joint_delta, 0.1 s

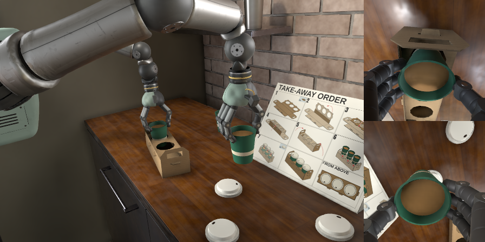R joints 118 44 -125 83 -78 21 -37, 593 -366 1116, 0 -1 -100, -95 31 -1, 69, tips 0 -46 145, 23 35 147, 0 40 147, -23 33 146. L joints 101 25 -117 86 -60 19 -44, 577 106 1005, -5 -18 -98, 96 -30 0, 69, tips 0 47 145, 23 -35 147, 0 -39 147, -23 -33 147. Torso joints 842. Base. Camera 47 -909 1452, 51 78 -36, 82 -57 -8

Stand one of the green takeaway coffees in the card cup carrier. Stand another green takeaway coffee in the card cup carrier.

R527471505568508516591485t500508500i500496499m500491499r500496499 L486498496495511489498485t500492500i500503500m500509499r500503500 B500500500
